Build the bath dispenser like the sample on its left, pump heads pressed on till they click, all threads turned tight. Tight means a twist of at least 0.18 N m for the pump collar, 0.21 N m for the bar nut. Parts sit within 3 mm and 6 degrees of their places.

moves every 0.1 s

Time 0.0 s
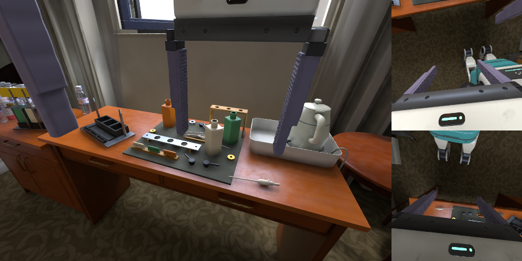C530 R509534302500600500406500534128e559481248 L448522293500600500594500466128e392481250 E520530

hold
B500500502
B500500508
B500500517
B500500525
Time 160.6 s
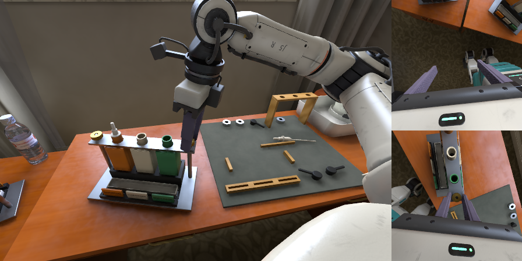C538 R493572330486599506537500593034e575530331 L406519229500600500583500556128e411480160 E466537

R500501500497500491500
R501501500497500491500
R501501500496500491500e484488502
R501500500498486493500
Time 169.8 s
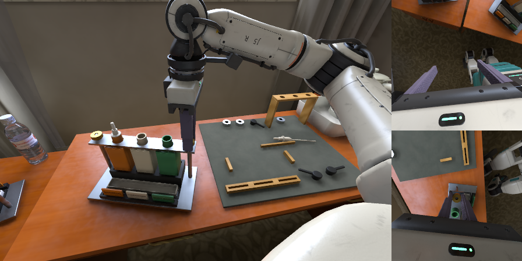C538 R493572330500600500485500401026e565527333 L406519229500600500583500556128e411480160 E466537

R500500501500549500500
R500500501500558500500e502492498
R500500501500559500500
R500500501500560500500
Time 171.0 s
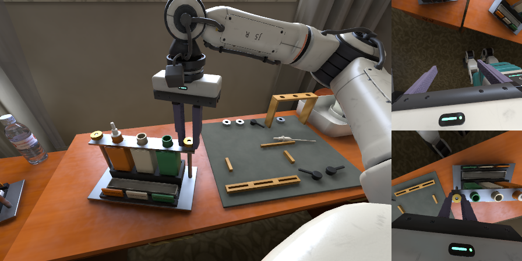C538 R493572330500600500406500533026e566522332 L406519229500600500583500556128e411480160 E466537

R501500501500551500500e502493498
R501500501501558500500
R501500501501556500500
R500500501500543500500
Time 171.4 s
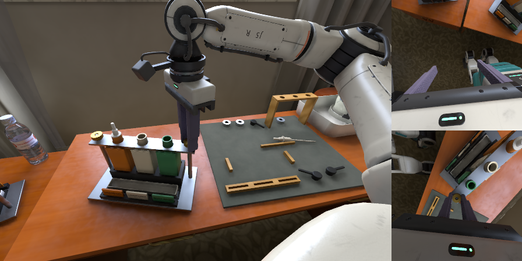C538 R493573330500600500457500591026e567520331 L406519229500600500583500556128e411480160 E466537

R501500501500529500500
R501500501500521500500e502495498
R501500501501520500500
R501500501501520500500
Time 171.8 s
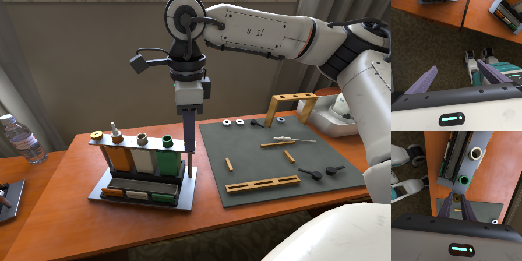C538 R493573330500600500489500599026e567518331 L406519229500600500583500556128e411480160 E466537

R501500501500522500500
R501500501500536500500
R501500501501549500500
R501500500501542500500e501492497
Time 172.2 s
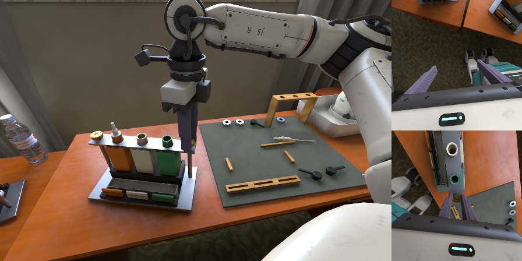C538 R493573330500600500535500594026e568517330 L406519229500600500583500556128e411480160 E466537

R501500500500528500500
R501500500500521500500
R501500500500520500500
R501500500500520500500
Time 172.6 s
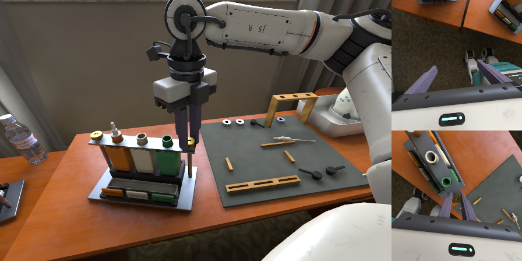C538 R493572330500600500573500568026e568515329 L406519229500600500583500556128e411480160 E466537

R501500500500522500500
R501500500500536500500
R501500500500551500500
R501500500500558500500e500492497
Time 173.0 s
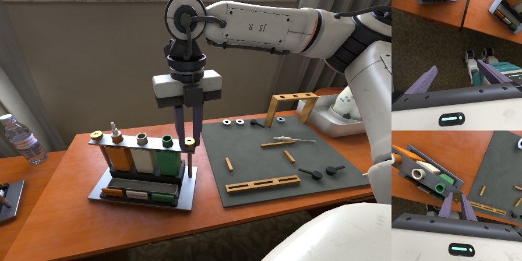C538 R493573330500600500598500521026e568514329 L406519229500600500583500556128e411480160 E466537

R500500500500559500500
R500500500500559500500
R500500500500556500500e500490496
R500500500500542500500
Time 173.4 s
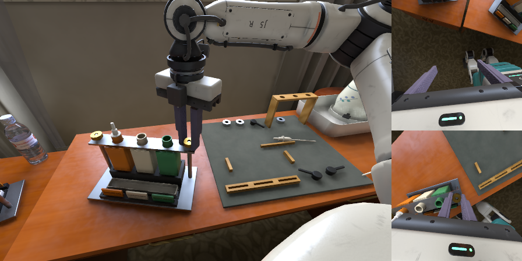C538 R493573330500600500579500439026e568511327 L406519229500600500583500556128e411480160 E466537

R500500500500528500500
R500500500500521500500
R500500500500519500500
R500500500500519500500
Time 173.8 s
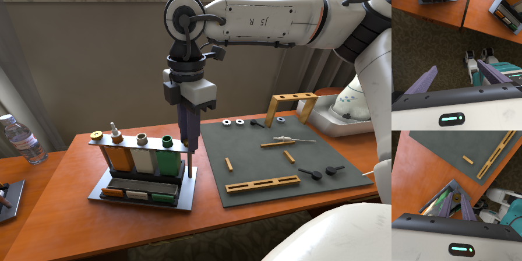C538 R493573330500600500552500415026e568509327 L406519229500600500583500556128e411480160 E466537

R500500500500518500510
R500500500500511500509
R500500500500504500500
hold
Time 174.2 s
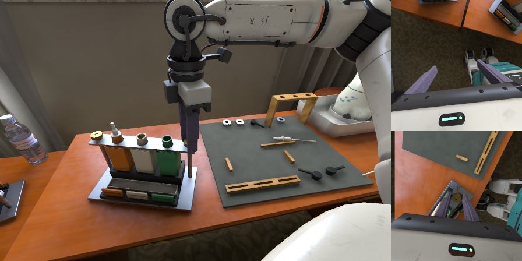C538 R493573330500600500537500407036e568509327 L406519229500600500583500556128e411480160 E466537

R500500500500496500500
R500500500500475500500
R500500501500456500500e500505502
R500500501500460500500
